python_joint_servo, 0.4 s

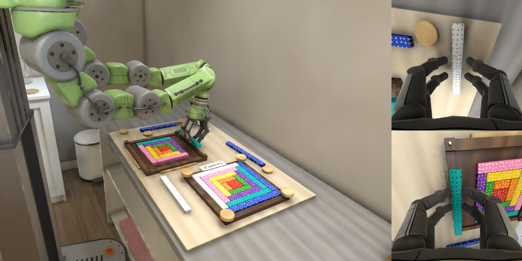R joints -29 27 42 33 126 143 -36, 525 65 63, -15 -4 -99, -97 -17 16, 16, tips 18 -16 146, 18 16 146, -18 17 146, -18 -16 146. L joints 12 26 48 23 140 119 -33, 623 308 42, 0 0 -100, 95 32 0, 33, tips 18 25 147, 18 -25 147, -18 -25 146, -18 25 147. Torso joints 676. Base. Camera 197 -941 594, 29 86 -42, 95 -29 5
right.servo_j([-0.514, 0.469, 0.728, 0.584, 2.196, 2.504, -0.632])
right.gripper.move(0.016)
right.move_thumb(0.018, -0.016, 0.146)
right.move_index(0.018, 0.016, 0.146)
right.move_middle(-0.018, 0.017, 0.146)
right.move_ring(-0.018, -0.016, 0.146)
left.servo_j([0.201, 0.454, 0.831, 0.394, 2.444, 2.071, -0.580])
left.gripper.move(0.033)
left.move_thumb(0.018, 0.025, 0.147)
left.move_index(0.018, -0.025, 0.147)
left.move_middle(-0.018, -0.025, 0.146)
left.move_ring(-0.018, 0.025, 0.147)
torso.move(0.676)
base.move(0.000, 0.000, 0.000)

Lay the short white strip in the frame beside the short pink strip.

right.servo_j([-0.511, 0.358, 0.881, 0.497, 2.150, 2.593, -0.746])
right.gripper.move(0.002)
right.move_thumb(0.018, -0.007, 0.142)
right.move_index(0.018, 0.001, 0.140)
right.move_middle(-0.018, 0.002, 0.140)
right.move_ring(-0.018, -0.001, 0.140)
left.servo_j([0.202, 0.454, 0.807, 0.425, 2.441, 2.077, -0.581])
left.gripper.move(0.034)
left.move_ring(-0.018, 0.024, 0.147)
torso.move(0.678)
